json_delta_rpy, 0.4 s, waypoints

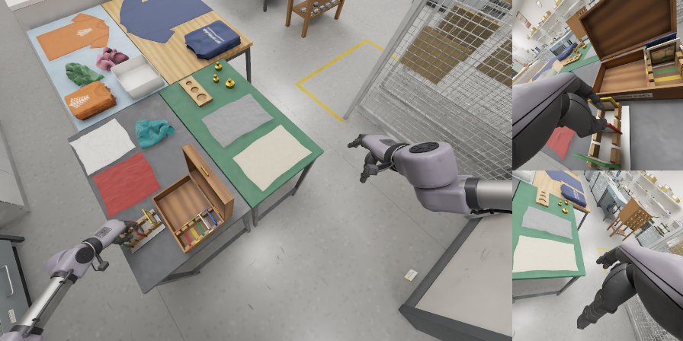R 482 -321 1237, 0 0 -100, 100 0 0, 96, tips 15 -12 123, 26 105 124, 5 106 125, -16 106 122, -40 102 103. L 337 495 940, 7 -8 -99, -94 33 -9, 7, tips 15 -31 124, 22 -62 125, 5 -43 74, -11 -40 66, -27 -37 59. Base. Camera 220 -2 1772, 41 -1 -91, -3 -100 0

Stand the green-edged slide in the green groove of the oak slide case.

{"right": {"position": {"x": 0.1, "y": 0.0, "z": 0.0}, "rotation": {"roll": -0.1, "pitch": 0.0, "yaw": 0.0}}, "left": {"position": {"x": -12.8, "y": 78.7, "z": -21.3}, "rotation": {"roll": 0.5, "pitch": 0.0, "yaw": 0.0}, "thumb": {"thumb_x": -0.1, "thumb_y": -0.1, "thumb_z": 0.0}, "index": {"index_x": 0.3, "index_y": 0.1, "index_z": 0.0}, "middle": {"middle_x": 0.0, "middle_y": 0.0, "middle_z": 0.1}, "ring": {"ring_x": -0.1, "ring_y": -0.1, "ring_z": 0.1}, "little": {"little_x": -0.1, "little_y": -0.1, "little_z": -0.1}}, "base": {"forward": 0.1, "left": 0.0, "turn_left": 0.0}}
